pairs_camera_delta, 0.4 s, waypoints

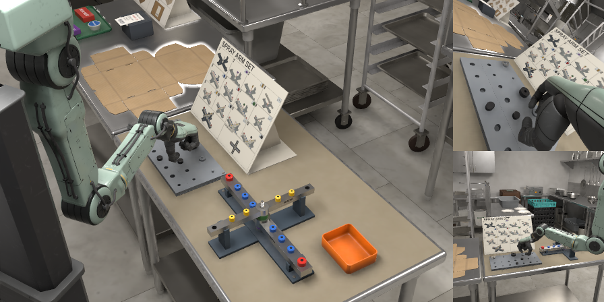R -144 10 1938, 8 74 67, 50 -61 61, 12, tips 22 35 128, 23 78 130, 8 52 90, -14 48 80. Base. Camera 1265, -4 -78 -62

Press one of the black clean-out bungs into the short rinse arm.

position x=-4 y=+8 z=+20 rotation rx=+0.1 ry=-0.2 rz=+0.1 grip=-1 thumb thumb_x=+0 thumb_y=+0 thumb_z=+0 index index_x=+0 index_y=+0 index_z=+0 middle middle_x=+0 middle_y=+0 middle_z=+0 ring ring_x=+0 ring_y=+0 ring_z=+0 | base forward=+0 left=+0 turn_left=+0.0
